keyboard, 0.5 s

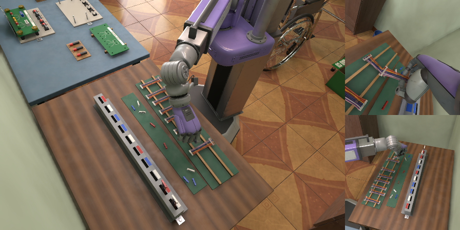R 92 685 399, -13 99 -8, 59 1 -81, 0, tips 18 34 104, 18 62 104, 7 34 81, -9 30 74, -18 32 66. Base. Camera 1593, 6 81 58, 100 -7 0

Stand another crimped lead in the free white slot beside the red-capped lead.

> a36 r20 s47 k12 q1 j16
